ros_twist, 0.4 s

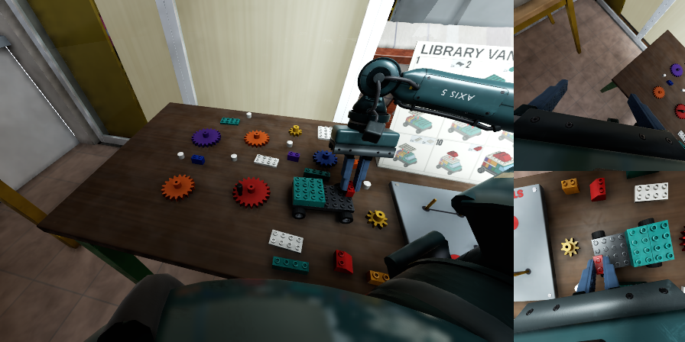R 285 -334 57, -32 19 -93, 51 86 0, 14. L 369 401 340, 56 1 -83, 0 -100 -1, 110. Base. Head -24 46. Camera 103 -33 397, 64 -28 -72, -41 -91 0

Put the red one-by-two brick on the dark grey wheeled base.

right_twist: {linear: {x: 0.000, y: 0.001, z: -0.023}, angular: {x: 0.00, y: 0.00, z: 0.00}}
right_gripper: {position: 0.006}
left_twist: {linear: {x: 0.000, y: 0.000, z: 0.000}, angular: {x: 0.00, y: 0.00, z: 0.00}}
left_gripper: {position: 0.110}
cmd_vel: {linear: {x: 0.000, y: 0.000}, angular: {z: 0.000}}
head: {pan: 0.00, tilt: 0.00}
